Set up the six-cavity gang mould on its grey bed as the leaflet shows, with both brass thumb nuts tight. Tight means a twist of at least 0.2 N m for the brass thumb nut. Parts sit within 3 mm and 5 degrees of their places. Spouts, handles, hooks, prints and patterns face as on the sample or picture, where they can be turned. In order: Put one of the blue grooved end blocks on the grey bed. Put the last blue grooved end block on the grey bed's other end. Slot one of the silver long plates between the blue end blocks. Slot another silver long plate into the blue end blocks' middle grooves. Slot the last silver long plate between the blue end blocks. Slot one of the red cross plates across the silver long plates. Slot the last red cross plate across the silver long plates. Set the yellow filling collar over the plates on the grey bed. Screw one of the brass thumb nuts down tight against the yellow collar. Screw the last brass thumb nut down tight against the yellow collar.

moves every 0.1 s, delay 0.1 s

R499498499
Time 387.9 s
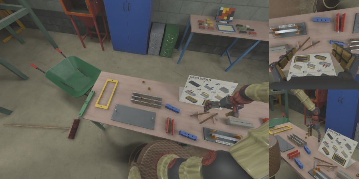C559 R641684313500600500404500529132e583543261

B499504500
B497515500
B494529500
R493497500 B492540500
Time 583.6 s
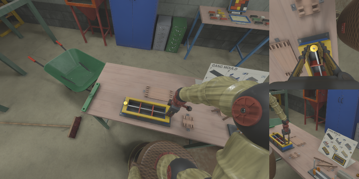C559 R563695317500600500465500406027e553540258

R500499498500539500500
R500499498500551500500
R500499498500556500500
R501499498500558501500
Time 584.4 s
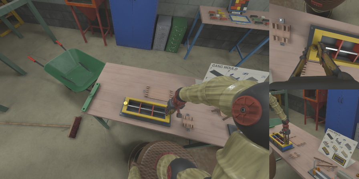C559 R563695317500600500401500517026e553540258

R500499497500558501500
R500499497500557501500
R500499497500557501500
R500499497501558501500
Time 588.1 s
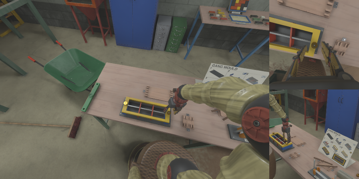C559 R563684316500600501600500505059e550535246

R501462500
R501469500
R501479500
R501486500
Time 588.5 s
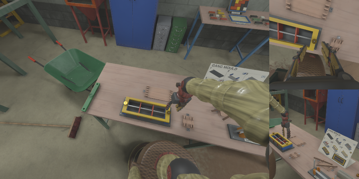C559 R563670317500600501600500505059e549532238

hold
hold
R500499498
hold
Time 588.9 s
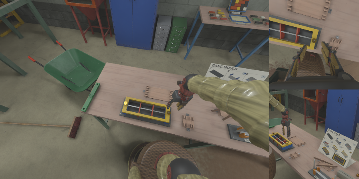C559 R563668317500600500600500505059e549532237

hold
hold
hold
hold
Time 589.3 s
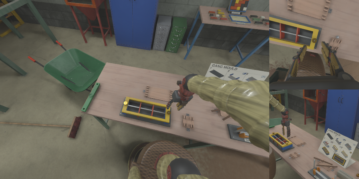C559 R563668317500600500600500505059e549532237

hold
hold
hold
hold
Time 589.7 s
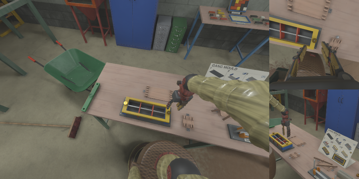C559 R563668317500600500600500505059e549532237

done
